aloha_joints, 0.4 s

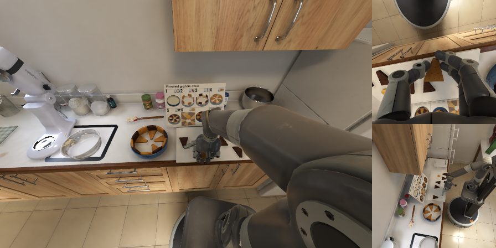R joints 22 -8 44 138 -7 55 -88, 357 132 92, 3 1 -100, 1 100 1, 21, tips 0 -20 175, 30 10 175, 0 25 179, -30 114 166. Torso joints 739. Base. Head 11 47. Camera 16 172 694, 67 13 -73, 18 -98 0
[0.384, -0.147, 0.761, 2.403, -0.122, 0.961, -1.528, 0.14, 0.000, -0.020, 0.175, 0.030, 0.010, 0.175, 0.000, 0.025, 0.179, -0.030, 0.114, 0.166, 0.739, 0.000, 0.000, 0.000, 0.186, 0.822]

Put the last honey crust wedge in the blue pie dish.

[0.435, -0.039, 0.978, 2.309, -0.225, 0.976, -0.767, 0.04, 0.000, -0.012, 0.171, 0.030, 0.011, 0.175, 0.000, 0.010, 0.174, -0.030, 0.119, 0.161, 0.739, 0.000, 0.000, 0.000, 0.184, 0.821]
